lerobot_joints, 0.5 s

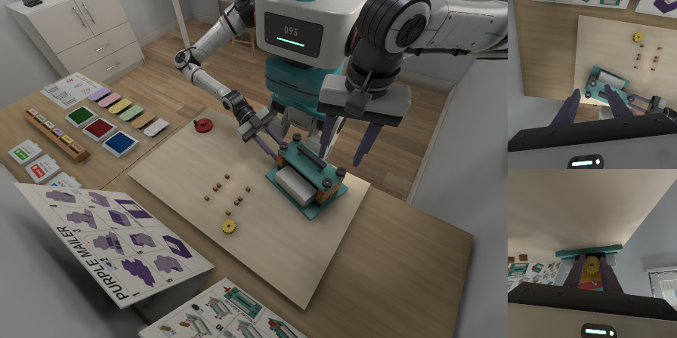R joints 56 34 -86 116 -121 22 16, 372 128 59, 14 90 -40, -93 26 25, 35. L joints 132 49 -113 84 -64 103 49, 469 321 291, 0 0 -100, 28 -96 0, 60. Torso joints 308. Base. Camera 818 380 681, -45 -39 -81, -60 80 -5
{"right_j1.pos": 56.1, "right_j2.pos": 34.1, "right_j3.pos": -86.2, "right_j4.pos": 115.6, "right_j5.pos": -121.3, "right_j6.pos": 22.0, "right_j7.pos": 15.6, "right_grip.pos": 27, "left_j1.pos": 132.3, "left_j2.pos": 49.1, "left_j3.pos": -112.5, "left_j4.pos": 84.3, "left_j5.pos": -64.5, "left_j6.pos": 103.2, "left_j7.pos": 49.3, "left_grip.pos": 47, "t1.pos": 307.6, "forward.pos": 0.0, "left.pos": 0.0, "turn_left.pos": 0.0}

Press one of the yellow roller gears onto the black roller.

{"right_j1.pos": 56.6, "right_j2.pos": 29.2, "right_j3.pos": -85.8, "right_j4.pos": 112.1, "right_j5.pos": -122.8, "right_j6.pos": 23.7, "right_j7.pos": 17.7, "right_grip.pos": 0, "left_j1.pos": 132.0, "left_j2.pos": 49.3, "left_j3.pos": -112.6, "left_j4.pos": 83.8, "left_j5.pos": -64.6, "left_j6.pos": 103.1, "left_j7.pos": 48.6, "left_grip.pos": 47, "t1.pos": 306.7, "forward.pos": -0.1, "left.pos": -0.4, "turn_left.pos": -0.1}
